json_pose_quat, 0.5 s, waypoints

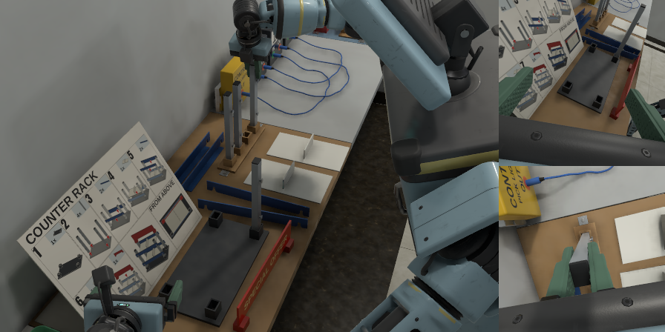R 466 -579 208, -7 -25 -97, -97 26 0, 16. L 551 266 264, 5 -91 -40, -100 -5 -1, 110. Base. Camera 294 826 986, 10 -78 -62, -99 -13 -1
{"right": {"position": [0.466, -0.579, 0.208], "rotation": [0.105, 0.603, -0.787, 0.078], "gripper": 0.016}, "left": {"position": [0.551, 0.266, 0.264], "rotation": [0.374, 0.606, -0.578, 0.398], "gripper": 0.110}, "base": [0.000, 0.000, 0.000]}

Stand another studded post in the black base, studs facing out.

{"right": {"position": [0.463, -0.568, 0.245], "rotation": [0.105, 0.606, -0.785, 0.079], "gripper": 0.000}, "left": {"position": [0.550, 0.266, 0.264]}, "base": [0.001, 0.001, 0.000]}
